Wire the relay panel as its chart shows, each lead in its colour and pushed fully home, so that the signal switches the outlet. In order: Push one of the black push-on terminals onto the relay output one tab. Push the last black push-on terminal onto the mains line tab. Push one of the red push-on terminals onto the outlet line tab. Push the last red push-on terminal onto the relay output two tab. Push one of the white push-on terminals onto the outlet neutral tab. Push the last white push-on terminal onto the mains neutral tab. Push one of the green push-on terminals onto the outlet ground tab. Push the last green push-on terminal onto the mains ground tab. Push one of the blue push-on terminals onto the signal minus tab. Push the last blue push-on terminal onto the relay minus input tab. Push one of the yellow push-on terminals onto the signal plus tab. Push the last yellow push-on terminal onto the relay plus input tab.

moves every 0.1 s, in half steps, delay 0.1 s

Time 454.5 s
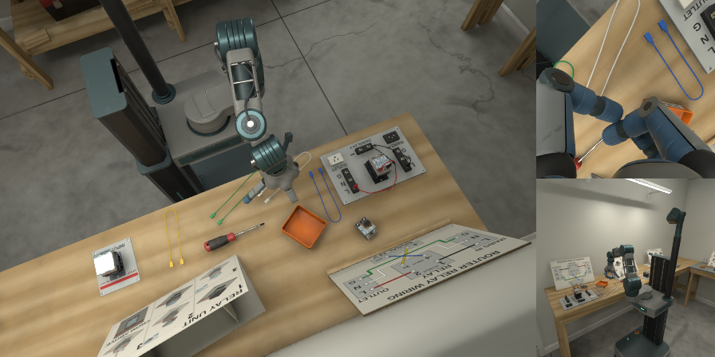C568 R494756350513599510533505406015t500483627i477500622m500517628r371500634e469668408

R486512498512596508500i499500494
R486514498510594510500i499500495
R486512498512592511500i499500494
R486512498510588510500i500500495
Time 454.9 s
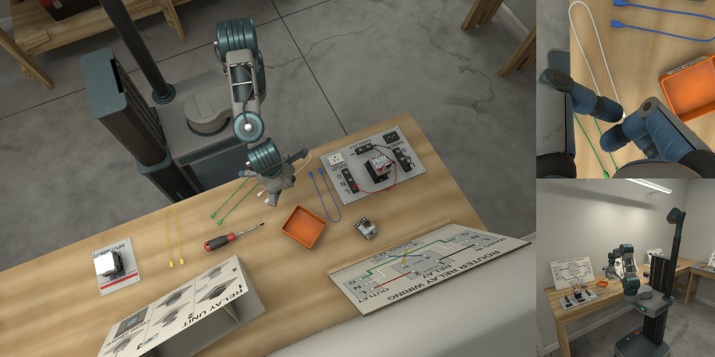C568 R491759349513599510464514408015t500483627i476500616m500517627r371500634e469667407

R484512500510586510500i500500495
R484512500510584510500i500500495
R486510498509580508500i500500495
R487510500507576509500i500500495
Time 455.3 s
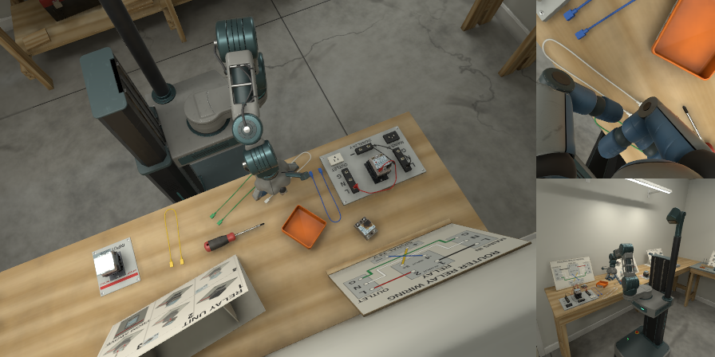C568 R488761349512599510415515449015t500483627i475500610m500517627r371500634e469666407

R486510501507572509500i500500495
R487510503506568508500i500500495
R488508502505564506500i501500495
R488506502505560506500i501500495
